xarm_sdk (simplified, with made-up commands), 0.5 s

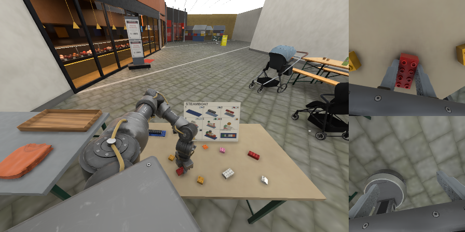R 487 -399 162, 0 0 -100, 0 -100 0, 110. L 353 362 23, 0 0 -100, -4 -100 0, 31. Base. Head 56 36. Camera 99 73 694, 45 67 -59, 83 -55 0
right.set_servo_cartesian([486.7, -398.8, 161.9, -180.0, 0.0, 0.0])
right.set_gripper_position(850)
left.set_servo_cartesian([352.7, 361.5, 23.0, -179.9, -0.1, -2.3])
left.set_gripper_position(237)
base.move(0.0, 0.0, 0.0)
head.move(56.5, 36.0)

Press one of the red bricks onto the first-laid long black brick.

right.set_servo_cartesian([486.6, -398.8, 162.0, -180.0, 0.0, 0.0])
left.set_servo_cartesian([345.5, 445.1, 68.0, -180.0, -0.1, -10.4])
left.set_gripper_position(167)
base.move(-0.1, 0.0, 0.0)
